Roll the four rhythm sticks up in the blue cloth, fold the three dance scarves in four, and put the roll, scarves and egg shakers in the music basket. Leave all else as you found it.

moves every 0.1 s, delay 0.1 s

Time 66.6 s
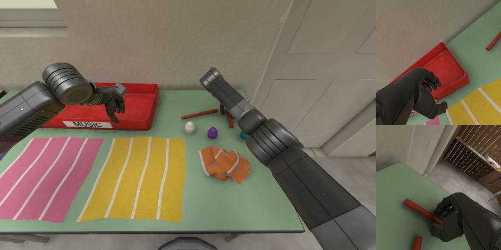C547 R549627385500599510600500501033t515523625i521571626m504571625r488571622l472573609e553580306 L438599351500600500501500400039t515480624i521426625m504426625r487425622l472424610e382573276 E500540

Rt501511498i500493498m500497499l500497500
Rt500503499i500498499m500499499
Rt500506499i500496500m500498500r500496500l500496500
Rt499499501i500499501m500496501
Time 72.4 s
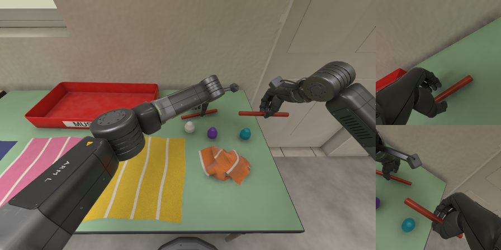C547 R572599355490599500500500600013t515534624i521562625m504562625r488561622l473560609e621580272 L515622383498600503530504405036t515478625i521428625m504428625r487427622l472425610e462571306 E500540

L499500499500500499500
hold
hold
L499502499
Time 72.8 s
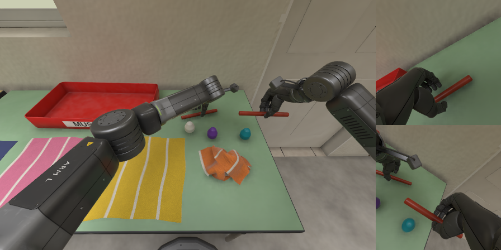C547 R572599355489599500500500600013t515534624i521562625m504562625r488561622l473560609e621581272 L515622383499600503530504405036t515478625i521428625m504428625r487427622l472425610e462572306 E500540

L499504500
L499506500
L499506499
L499506499
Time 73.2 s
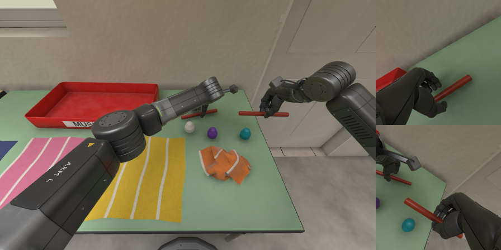C547 R572599355489599500500500600013t515534624i521562625m504562625r488561622l473560609e621581272 L515624383499600503530503405036t515478625i521428625m504428625r487427622l472425610e462572306 E500540

L499506500
Ri499489496r500496498 L500505500
L500504499
hold
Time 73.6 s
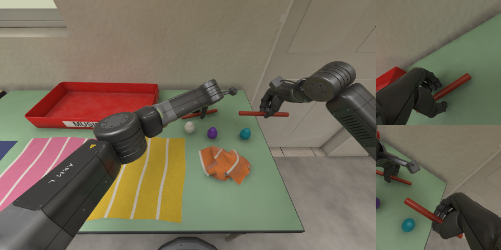C547 R572599355489599500500500600013t515534624i521561625m504562625r487560622l473560609e621581272 L515626384499600503530503405036t515478625i521428625m504428625r487427622l472425610e463574305 E500540

hold
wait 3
L498499499
hold
hold
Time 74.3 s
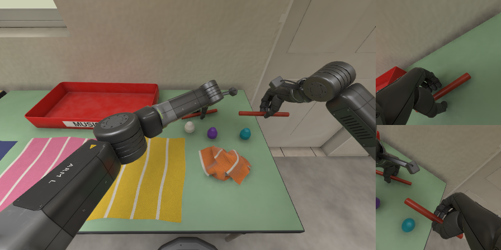C547 R572599355489599500500500600013t515534624i521561625m504562625r487560622l473560609e621581272 L515626383499600503530503405036t515478625i521428625m504428625r487427622l472425610e463574305 E500540

hold
Lt500496500i500502500m500503500r500504500l500502500
Lt500497499i500501500m500501500l500504500
Lt500490498i500504499m500502499
Lt499500500i501500500m500499500
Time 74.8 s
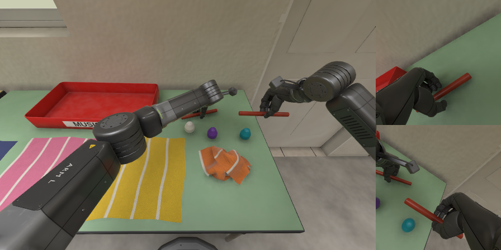C547 R572599355489599500500500600013t515534624i521561625m504562625r487560622l473560609e621581272 L515626384499600503530504405030t515474624i521429625m504429625r487431622l472428610e463574305 E500540

Lt500494499i500503500m500502500
Lt500503501i500500501
Lt500497500i500501500m500501500
Lt501491498i500505499m500502499
Lt500499500i500503500m500502500r500503500l501503500
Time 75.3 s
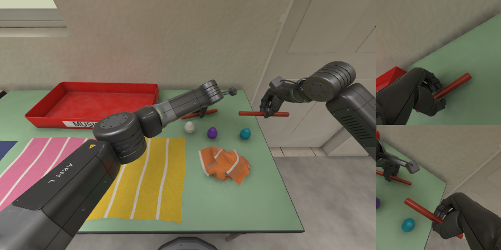C547 R572599355489599500500500600013t515534624i521561625m504562625r487560622l473560609e621581272 L515626384499600503530504405026t515472624i521431625m504431625r487431622l472429610e463574305 E500540

Lt500501500i500500501m500500501
Lt500497500i500502500m500501501r500503500
L500501499t500502501i500502500m500503500
Lt500496499i500504499m500502499
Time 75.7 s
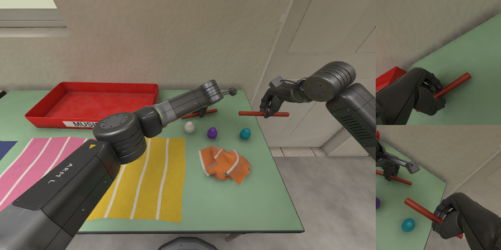C547 R572599355489599500500500600013t515534624i521561625m504562625r487560622l473560609e621581272 L515626384499600503530503405020t515468623i521434625m504432625r487434622l473432610e463574305 E500540

Lt499504501i500501500m500502500
hold
hold
Lt500499500i500502500m500502500r500504500l500504500
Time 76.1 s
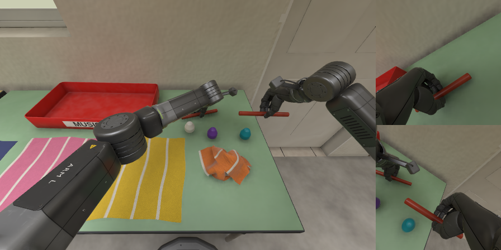C547 R572599355489599500500500600013t515534624i521561625m504562625r487560622l473560609e621581272 L515627384499600503530503405019t515470624i521436625m504435625r487435622l473432610e463574305 E500540

Li500501500m500501500
Lt501491498i500503499m500502499r500503500
Lt500499500i500499500m500501500
Lt501493498i500503499m500502499r500503500l500504500
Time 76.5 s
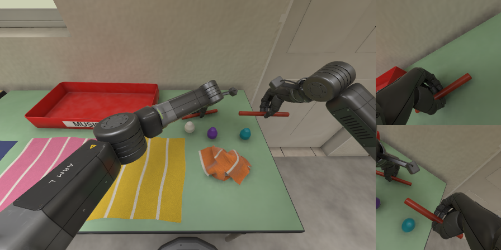C547 R572599355489599500500500600013t515534624i521561625m504562625r487560622l473560609e621581272 L515627383499600503530503405017t515469624i521437625m504436625r487438622l473436610e463574305 E500540

Lt501487496i500508498m500504499r500504500
Lt501483494i500511497m500505498
Lr500504499
Lt501484494r501505498
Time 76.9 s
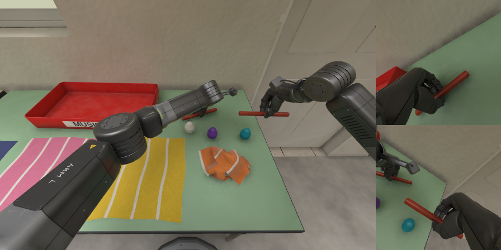C547 R572599355489599500500500600013t515534624i521561625m504562625r487560622l473560609e621581272 L515627383499600503530504405013t516466623i521437625m504438624r487440622l473439610e463574305 E500540

Li499510497
hold
Lt500484495i499511497r500503499
hold
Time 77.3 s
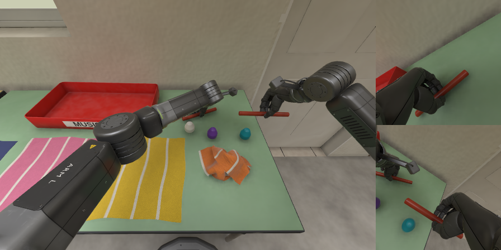C547 R572599355489599500500500600013t515534624i521561625m504562625r487560622l473560609e621580272 L515627383499600503530504405013t516466623i521437625m504438624r488441622l473440610e463574305 E500540

hold
hold
Rt498517494m501498500r501497499
hold
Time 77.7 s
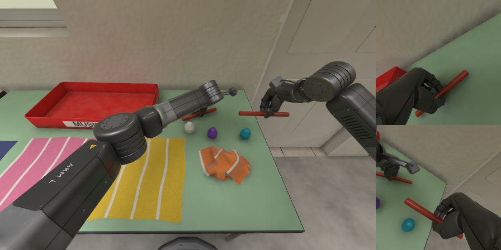C547 R572599355489599500500500600013t515534624i521561625m504562625r487560622l473560609e621581272 L515627384499600503530504405013t516466624i521437625m504438624r487441622l473440610e463574305 E500540

hold
L500498499
L500494499t499484494
L499489499
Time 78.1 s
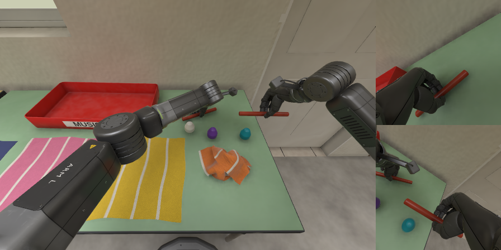C547 R572599355489599500500500600013t514534624i521561625m505562625r488561622l473560609e621581272 L515626384499600503530503405013t516466624i521437625m504438624r487441622l473440610e463574305 E500540

L499486499
R498500499 L499483499e497486503
L499479498e495481504
R498500498 L494473496499502500500e486481505
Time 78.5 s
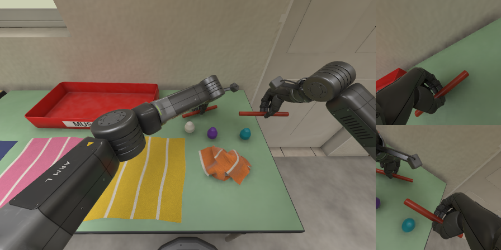C547 R572599355489599500500500600013t514534624i521561625m505562625r488561622l473560609e621581272 L515620383499600504530504405013t516466624i521437625m504438624r487441622l473440610e461568307 E500540

R497500498 L488470493498505499500e476485506
R496499498 L479467487497508499500e461486506
R495500498 L472468481497509499500e452487505
R494500497 L468476477498508500500t498484494i500511496m500503499
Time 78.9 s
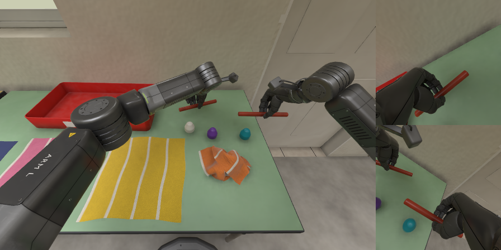C547 R571599355489599500500500600013t514534624i521561625m505562625r488561622l473560609e621581272 L511610381500600502524501403013t516466624i521437625m504438624r487441622l473440610e452564309 E500540

R494500497 L468486475499507500500
R493500497 L469493473499506500500e454507494
R492501497 L468495472499506500500
R490501497t500517494m500497498 L466496469499506500500
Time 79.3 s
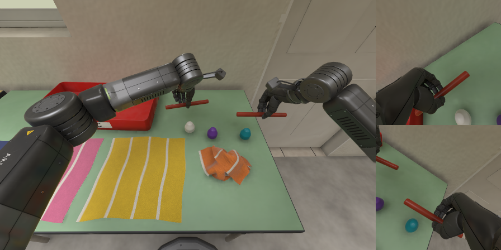C547 R569599354489599500500500600013t514534624i521561625m505562625r488561622l473560609e621581273 L497602370500600500513500401013t515466624i521438625m504438624r487440622l473440610e428564307 E500540

R490501497 L466496467499506500500
R490502496 L468497467499506500500
R491502496 L471499469499505500500
R492502497 L475500474499504500500
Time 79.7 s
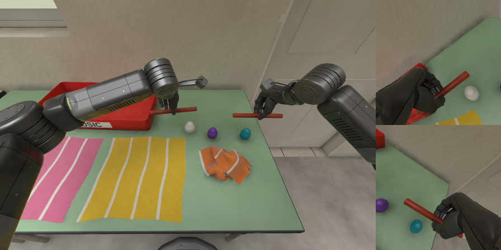C547 R566599353489599500500500600013t515534624i521561625m505562625r488561622l473560609e620582274 L486600359500600500506500400013t515466624i521438625m504438624r487440622l473440610e415565303 E500540

R493501498 L481500479500503500500
L489501488
L496501495
hold
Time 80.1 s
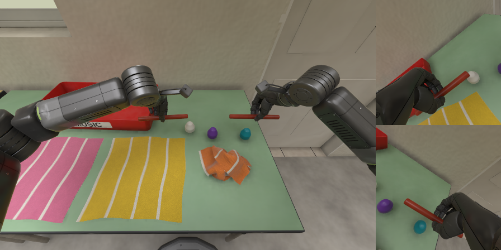C547 R563600352489599500500500600013t515534624i521561625m505562625r488561622l473560609e619583275 L478600351500600500501500400013t515466624i521438625m504438624r487440622l473440610e405566298 E500540

hold
R500500499
hold
B500503500
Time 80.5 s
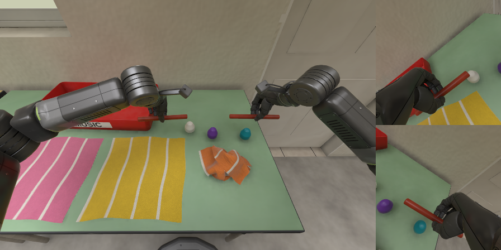C547 R563600352489599500500500600013t515534624i521561625m505562625r488561622l473560609e619583275 L478600350500600500501500400013t515466624i521438625m504438624r487440622l473440610e405566298 E500540

B499507500
B497513500
B496519500
B495524500
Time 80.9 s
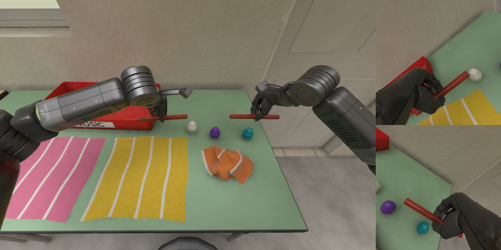C547 R563600352489599500500500600013t515534624i521561625m505562625r488561622l473560609e618582275 L478600350500600500501500400013t515466624i521438625m504438624r487440622l473440610e404566298 E500540

B494529500
Rt501517494i499488496m500497499 L499501499 B494534500
B493539500
B492543500
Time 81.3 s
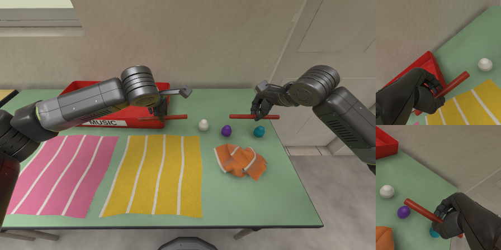C547 R563600352489599500500500600013t515534624i520561625m505562625r488561622l473560609e621583275 L478600350500600500501500400013t515466624i521438625m504438624r487440622l473440610e407566298 E500540

B491548500
B490551500
B489555500
B489558500
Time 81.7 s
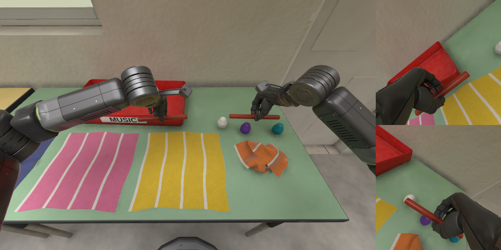C547 R563600352489599500500500600013t515534624i520562625m505562625r488561622l473560609e619583275 L478600350500600500501500400013t515466624i521438625m504438624r487440622l473440610e405566298 E500540

B488562500
B487565501
B487567501
B487569500
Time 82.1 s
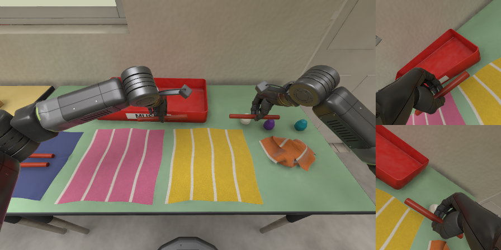C547 R563600352489599500500500600013t515534624i520562625m505562625r488561622l473560609e622583275 L478600350500600500501500400013t515466624i521438625m504438624r487440622l473440610e409566299 E500540

B487571500
B486572500
B486572500
B486573500
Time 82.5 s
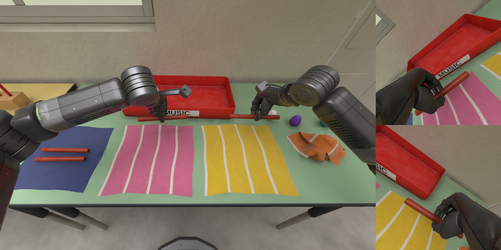C547 R563600352489599500500500600013t515534624i520562625m505562625r488561622l473560609e619583275 L478600350500600500501500400013t515466624i521438625m504438624r487440622l473440610e405566298 E500540

B486573500
Lm501502500r501504498 B486573500
B486571500
B486569501
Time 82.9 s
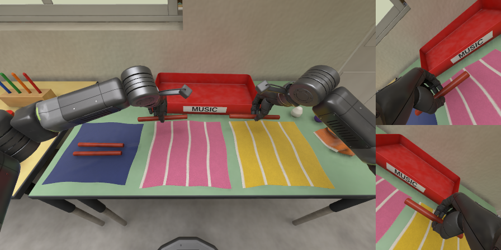C547 R563600352490599500500500600013t515534624i520562625m505562625r488561622l473560609e619583275 L478600350500600500501500400013t515466624i521438625m504438625r488440622l473440610e405566298 E500540

B487569501
B488567500
B488564500
B488561500
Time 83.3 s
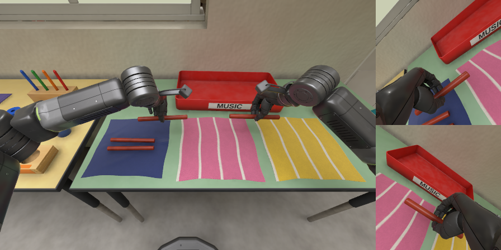C547 R563600352490599500500500600013t515534624i520562625m505562625r488561622l473560609e623583275 L478600350500600500501500400013t515466624i521438625m505438625r488440621l473440610e409566298 E500540

B489558500
B490554500
B490551500
B491546500
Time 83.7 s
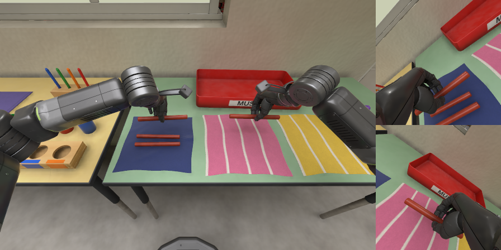C547 R563600352490599500500500600013t515534624i520562625m505562625r488561622l473560609e622582275 L478600350500600500501500400013t515466624i521438625m505438625r488440621l473440610e408566298 E500540

B492542500
B493537500
B493532500
B494527500
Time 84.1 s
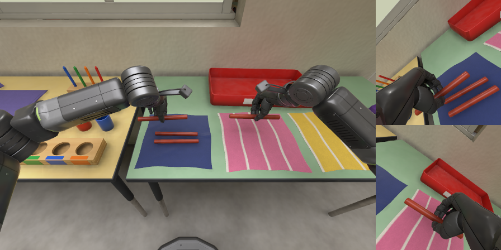C547 R563600352490599500500500600013t515534624i520562625m505562625r488561622l473560609e619582275 L478600350500600500501500400013t515466624i521438625m505438625r488440621l473440610e405566298 E500540

Lt499484495m500503499r500503499 B496522500
B497517500
B498511500
B499505500
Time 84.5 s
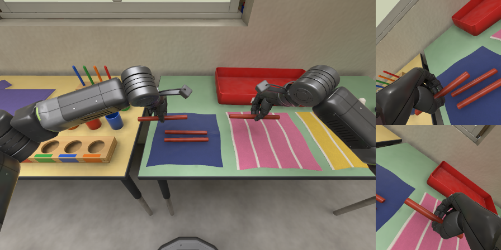C547 R563600352490599500500500600013t515534624i520562625m505562625r488561622l473560609e620582275 L478600350500600500501500400013t515467624i521438625m505438625r487440622l473440610e406566298 E500540

hold
hold
hold
hold
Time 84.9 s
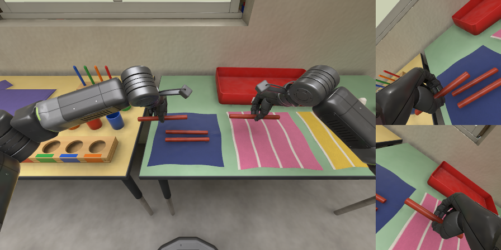C547 R563600352489599500500500600013t515534624i520562625m505562625r488561622l473560609e619582275 L478600350500600500501500400013t515467624i521438625m505439625r487440622l473440610e405566298 E500540

L507505494
L515510489500501500500
L522514485
L525516484500501500500
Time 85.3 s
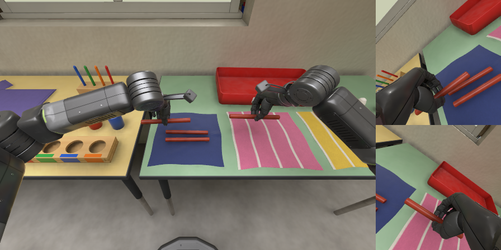C547 R563600352489599500500500600013t515534624i520562625m505562625r488561622l473560609e619583275 L483603347500600500500500400013t515467624i521438625m504438625r487440622l473440610e408568299 E500540

L526518482500502500500
L525520483t500484494
L522519484501502500500
L520519486
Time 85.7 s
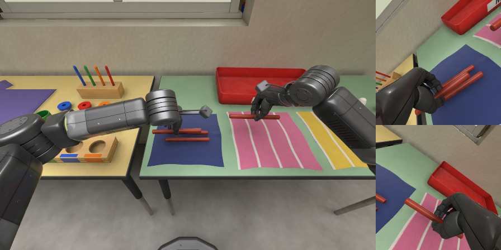C547 R563600352489599500500500600013t515534624i520562625m505562625r488561622l473560609e619583275 L493611341500600500498500400013t515467624i521438625m504439625r487440622l473440610e415573302 E500540

L515519488500501500500e511508502
L511519490500501500500
L508518492
Rm500498500r500497499 L507517493
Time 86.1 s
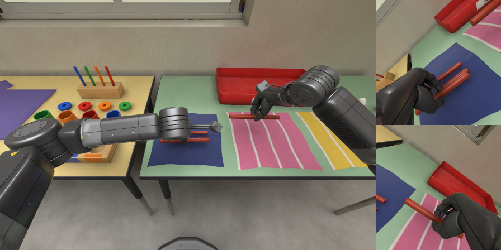C547 R563600352489599500500500600013t515534624i520562625m505562625r488561622l473560609e619583275 L498618337500600500497500400013t515467624i521438625m504439625r487440622l473440610e418576302 E500540

L505516494
L504514495
L502511497
L501509498
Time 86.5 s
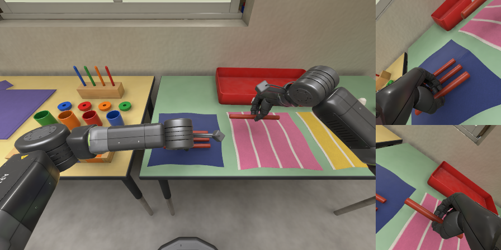C547 R563600352489599500500500600013t515534624i520562625m504562625r487561622l473560609e619583275 L500624335500600500497500400013t515467624i521438625m504439625r487440622l473440610e420579302 E500540

hold
L499502499
hold
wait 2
L500500501
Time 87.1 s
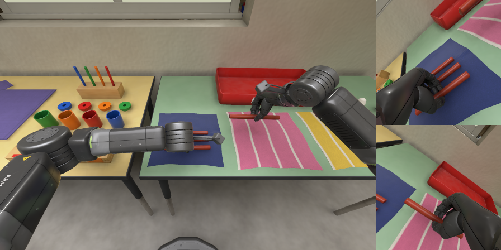C547 R563600352489599500500500600013t515534624i520562625m504562625r487561622l473560609e619583275 L501625335500600500497500400013t515467624i521438625m504439625r487440622l473440610e421581301 E500540

L500500503
L500500505
L499500506
L499501506
